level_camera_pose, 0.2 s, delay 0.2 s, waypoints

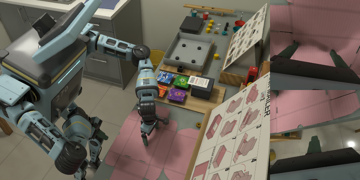R -239 1081 752, 56 83 -7, -32 14 -94, 0. L 8 1069 746, 5 100 -3, -51 0 -86, 110. Base. Camera 1085, -5 70 71, 100 7 0
R440770438556583493468514406000 L502767437505600497449500414110 B500500500

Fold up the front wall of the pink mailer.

R440770438556583492467513407000 L493770440500600499449499414110 B500499500
